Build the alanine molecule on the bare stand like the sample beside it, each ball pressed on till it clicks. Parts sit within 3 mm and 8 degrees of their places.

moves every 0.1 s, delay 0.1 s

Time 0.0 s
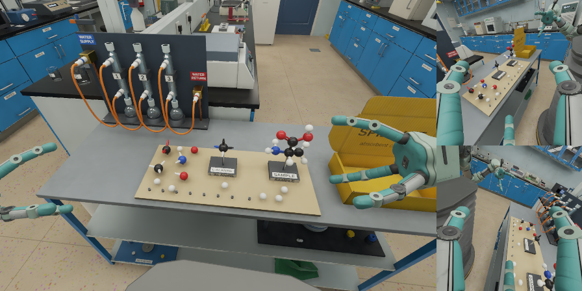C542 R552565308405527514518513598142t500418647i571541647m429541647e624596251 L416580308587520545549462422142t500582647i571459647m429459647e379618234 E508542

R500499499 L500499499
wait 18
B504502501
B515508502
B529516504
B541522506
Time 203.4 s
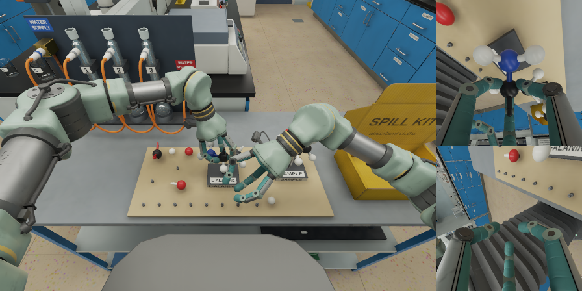C548 R507608311430564467572559462037t500473647i523513647m477514647e605587292 L499622348532593481505518598027t500521645i518490645m480489645e421557321 E500548

R516515498535461491500
R517516500534460490500
R518518502532459489500
R519519503530458488500
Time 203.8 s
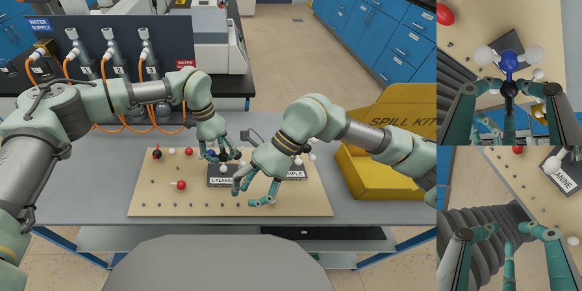C548 R514615311456585472581551529037t500473647i523513647m477514647e603574300 L499622348532593481505518598027t500521645i518490645m480489645e421557321 E500548

R521520505528457486500
R522520506526457485500
R522521507524456483500 L499501497
R523521508522457482500
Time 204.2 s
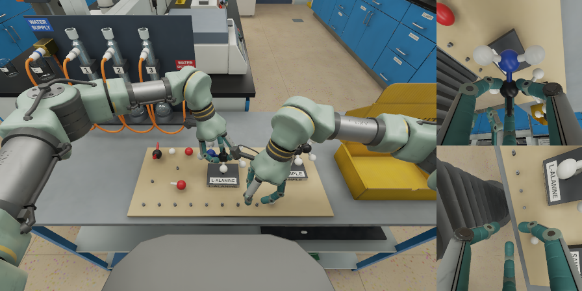C548 R521622314479596484563526573037t500473647i523513647m477514647e601567304 L499622348532593481505518598027t500521645i518490645m480489645e421557321 E500548

R523521509519457480500
R524521510517458479500
R523520511515459477500
R521517510512463479500e475484514
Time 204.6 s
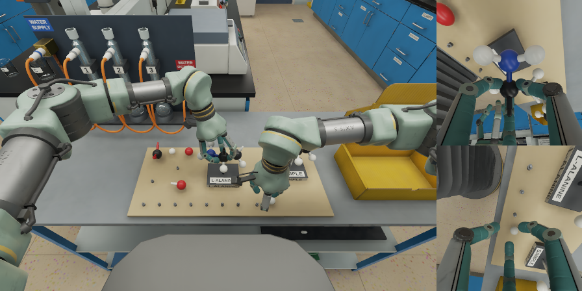C548 R530630318506600502522497598037t500473647i523513647m477514647e595558309 L499622348532593481505518598027t500521645i518490645m480489645e421557321 E500548

R517512507509471482500
R512508504506481488500
R506504501504490493500
hold
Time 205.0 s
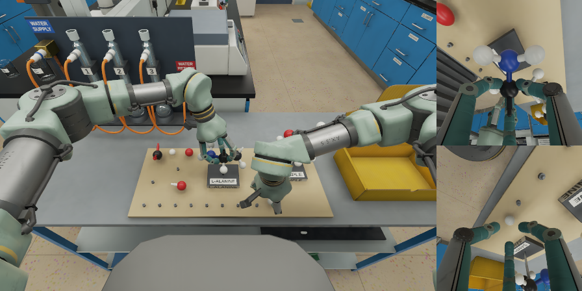C548 R536636321522596517488486598037t500473647i523513647m477514647e588554313 L499623348532593481505518598027t500521645i518490645m480489645e422558321 E500548

hold
hold
R500499499
hold
hold
R501500498
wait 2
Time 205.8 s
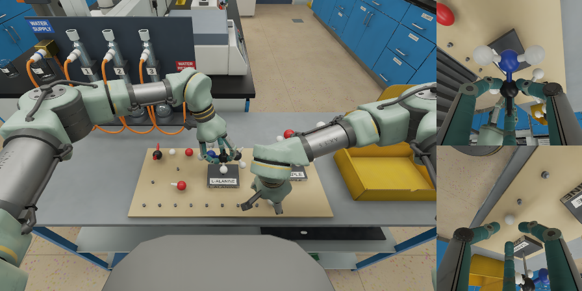C548 R536636321523595518486485598037t500473647i523513647m477514647e587553314 L499623348532593481505518598027t500521645i518490645m480489645e421558321 E500548

hold
L499495499500500500500
hold
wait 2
L499494498
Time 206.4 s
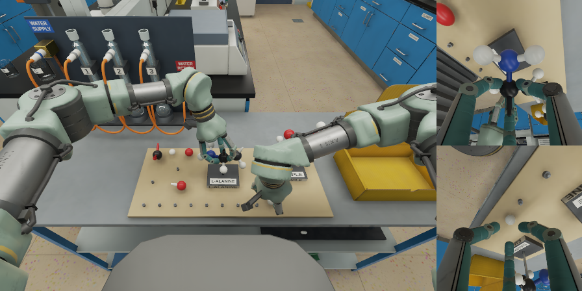C548 R537636321523596518486485598037t500473647i523513647m477514647e587553313 L499623347532593481506518598027t500521645i519490645m480489645e421558320 E500548

hold
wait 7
L500498498t500480490i471514481m529515481
Lt500495498i492504497m508504497
Lt500501500i501500500m499500500
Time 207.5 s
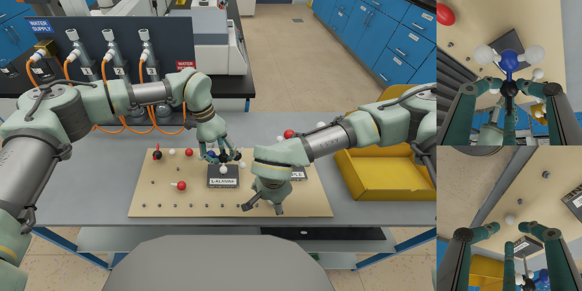C548 R537636321523596518486485598037t500473647i523513647m477514647e588553313 L499623347532593481505518598028t500522645i519490645m480489645e421558320 E500548

Lt500502500i501499500m498499500
Lt500502500i502498500m497498500
Lt500504500i504497500m495497500
Lt500507500i506495500m495497500
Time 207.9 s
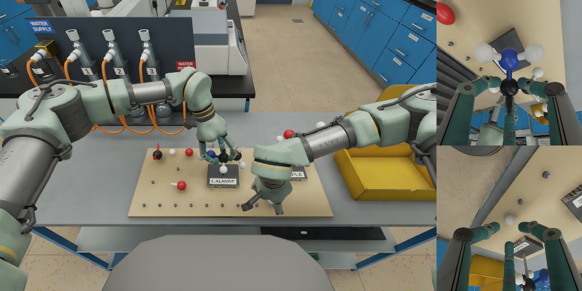C548 R537636321523595518486485598037t500473647i523513647m477514647e587554314 L499622348532593481506518598035t500525646i522488646m477488646e421558321 E500548

Lt500506501m496497501
Li503498501
hold
L499499499m499499500
L498497499
L497492499
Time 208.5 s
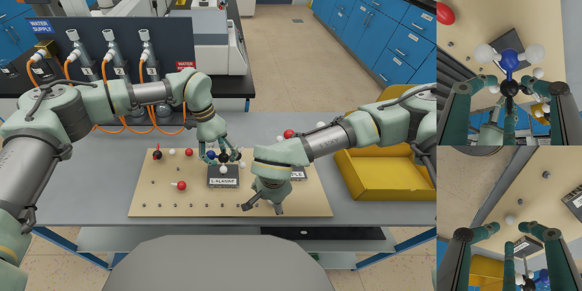C548 R536636321523596518486485598037t500473647i523513647m477514647e587554314 L499622348532593481506518598048t500532646i528484647m473484647e421558321 E500548

L495481500500499501500
L491470502500497502500
L482464505501491506500
L471465508502482510500
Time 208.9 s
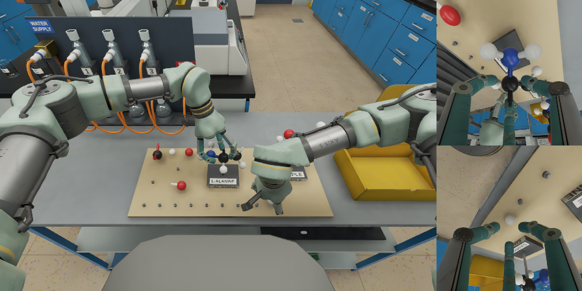C548 R536636321523596518486485598037t500473647i523513647m477514647e587553314 L498618348531593481504518598048t500532646i528484647m472484646e420555321 E500548

L457472511504471516500
L447481513505462520500
L440493515508456521500
L439504515511454520500
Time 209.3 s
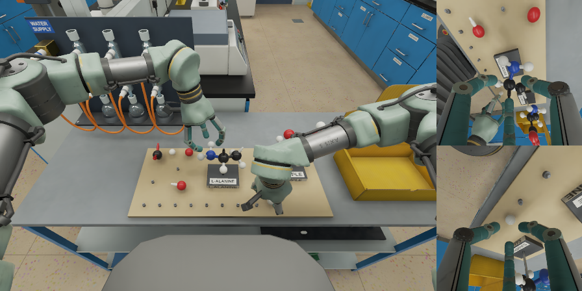C548 R536636321523596518486485598037t500473647i523513647m477514647e587553314 L485608352520598492474513596048t500532646i528484647m472484646e414544319 E500548

L439516515514453518500
L441526515515455516500
L443536515517457513500
L447543513518460511500
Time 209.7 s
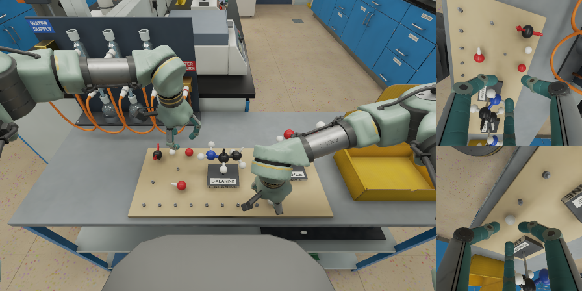C548 R537636321523596518486485598037t500473647i523513647m477514647e588554314 L464612358498599511428490569048t500532646i528484647m472484646e406541316 E500548

L451546512518463509500
L458544510517468507500
L467535508514476505500
L477525505511484503500
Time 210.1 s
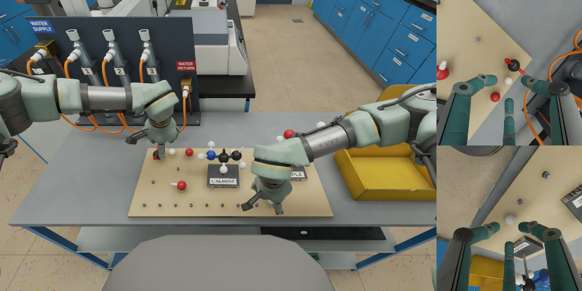C548 R537636321523595518486485598037t500473647i523513647m477514647e588554314 L445629364476593527408470524048t500532646i528484647m472484646e402551314 E500548

L488513502
L495505500503496501500
hold
hold
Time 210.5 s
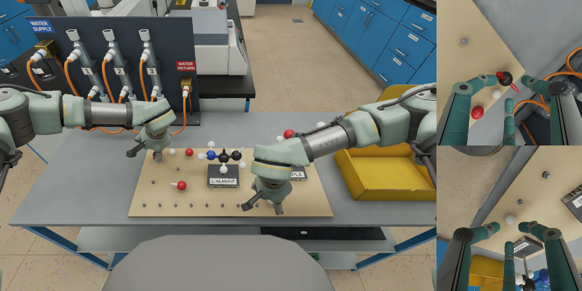C548 R537636321523595518486485598037t500473647i523513647m477514647e588554314 L440634365472591531406467512048t500532646i528484647m472484646e401554314 E500548

hold
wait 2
L502498499
hold
hold
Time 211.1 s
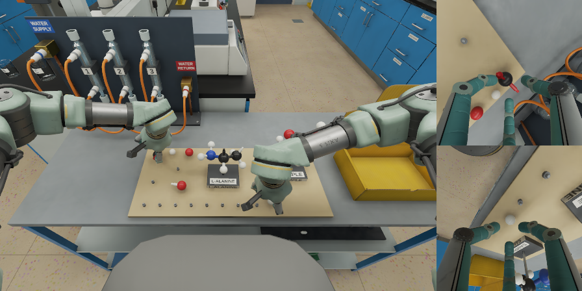C548 R537636321523595518486485598037t500473647i523513647m477514647e588554314 L440634365471591531407466511048t500532646i528484647m472484646e401554314 E500548

hold
hold
R500503500t500502499i498499499m502499499 L499504501
R501508501499500500500t500506498i492495497m508495497 L498510502500501500500
R501515502t500503499i496498498m504497498 L497519504
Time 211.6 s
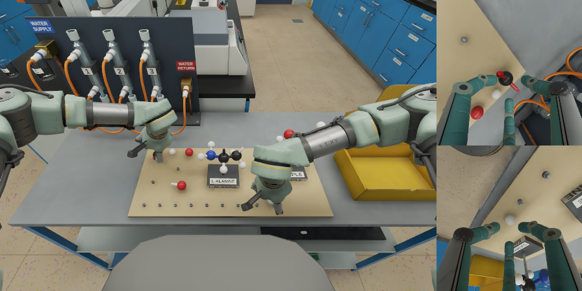C548 R537637321523595518486485598035t500474646i522513646m478513646e588554314 L441635366471591531407466511048t500532646i528484647m472484646e401554314 E500548

R502520503t500507498i491495497m509495497 L496524505501501499500
R502521503500501500500t500498501i504502502m497502502 L496523504
R502520502 L497517503
R502516501
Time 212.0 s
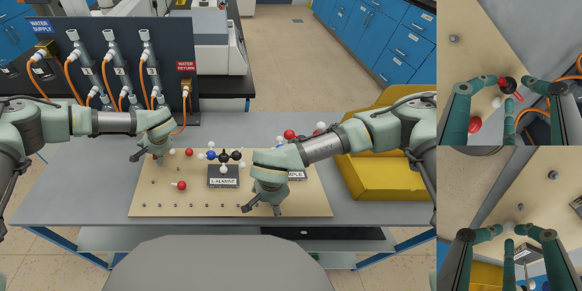C548 R537643322523596517486486598026t500478645i518510645m482510645e587558314 L440643367472591531406467512048t500532646i528484647m472484646e402560314 E500548

R502511500i502501501 L500503499
R501506499
R501502499
L500499499
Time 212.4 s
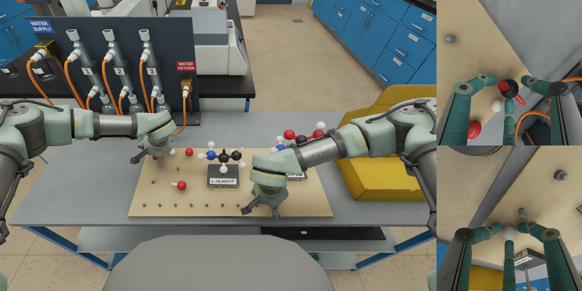C548 R537647323523596517487485598033t500475646i521512646m479512647e587561313 L439644368472591532406467512048t500532646i528484647m472484646e402562314 E500548

Rt500503501i497498500m504498500 Lt500496500i496502500m503502500
Rt500504501i496497500m505497500 Lt500488500i489506500m510506500
Lt500488500m510506500
Rt500505500i496497500m505497500 Lt500498499i497502499m502501499
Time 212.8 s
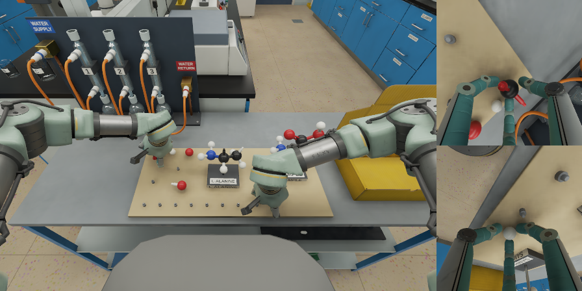C548 R538647323523596517487486598026t500478647i518511647m482510647e587561314 L439644368472591532406467512034t500524647i522487647m477487647e402562314 E500548

Rt500506500i496498500m505497500 Lt500495497i492505496m508504496
Ri495498500m505497500 Lt500489495i486508492m514508493
Rt500506500i500501500m500500499 Lt500486494i483510491m517510492
Rt500504498i496498498m505497497 Lt500487495
